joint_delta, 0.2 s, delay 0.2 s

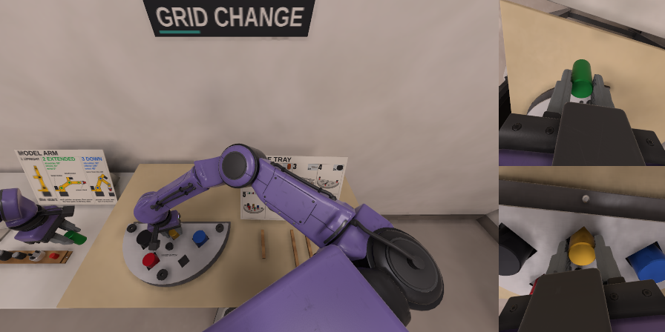R joints 98 -16 48 64 -42 -64 97, 473 111 63, 1 1 -100, -20 -98 -1, 35. L joints 122 36 18 75 119 65 -125, 576 400 156, 0 0 -100, 92 -39 0, 29. Torso joints 839. Base. Camera 119 -37 732, 58 -31 -75, -47 -88 0

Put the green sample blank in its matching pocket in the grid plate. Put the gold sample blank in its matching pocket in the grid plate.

R499499499500499502500518 L501500500501500500501471 B500500500
